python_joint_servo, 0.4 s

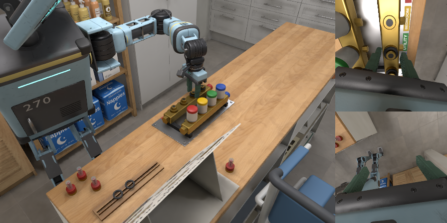R joints 39 132 6 117 -42 92 -157, 307 -394 345, 0 0 -100, 0 -100 0, 110. L joints 116 104 -93 120 -90 90 -78, 304 526 83, -1 0 -100, -100 7 1, 43. Torso joints 440. Base. Camera 989 -93 763, -62 43 -65, 59 80 -3
right.servo_j([0.687, 2.311, 0.102, 2.034, -0.740, 1.601, -2.739])
right.gripper.move(0.110)
left.servo_j([2.023, 1.817, -1.628, 2.094, -1.578, 1.579, -1.367])
left.gripper.move(0.043)
torso.move(0.440)
base.move(0.000, 0.000, 0.000)

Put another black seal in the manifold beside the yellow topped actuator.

right.servo_j([0.686, 2.312, 0.102, 2.034, -0.740, 1.600, -2.739])
left.servo_j([2.055, 1.686, -1.482, 2.150, -1.476, 1.725, -1.174])
